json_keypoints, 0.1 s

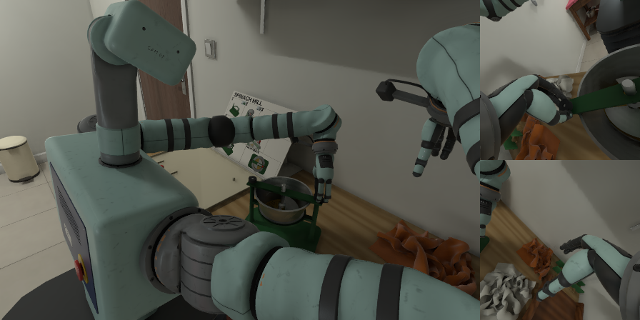R 442 -347 396, 0 0 -100, 100 0 0, 81, tips 13 -10 103, 18 89 104, 3 89 105. L 487 -130 176, 0 0 -100, 65 76 -1, 18, tips 12 -22 104, 18 -54 105, 3 -52 105. Base. Camera -69 -441 629, 57 65 -50, 75 -66 0
{"right": {"points": [441.8, -347.3, 516.4, 391.2, -347.2, 396.5, 491.8, -347.2, 396.3], "thumb": [12.6, -10.3, 103.3], "index": [17.8, 89.0, 104.3], "middle": [3.4, 89.5, 105.3]}, "left": {"points": [487.9, -130.0, 296.1, 499.7, -115.9, 176.0, 475.0, -144.9, 176.2], "thumb": [12.2, -22.2, 104.1], "index": [17.7, -54.1, 105.4], "middle": [3.1, -51.7, 105.5]}, "base": [0.0, 0.0, 0.000]}

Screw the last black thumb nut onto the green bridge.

{"right": {"points": [441.7, -347.1, 516.5, 391.1, -347.0, 396.6, 491.7, -347.0, 396.4]}, "left": {"points": [487.8, -129.6, 296.2, 501.6, -112.9, 176.2, 473.3, -146.3, 176.3], "thumb": [12.3, -18.8, 104.4], "index": [17.8, -57.2, 105.9], "middle": [2.8, -54.6, 105.9]}, "base": [0.0, -0.1, 0.000]}
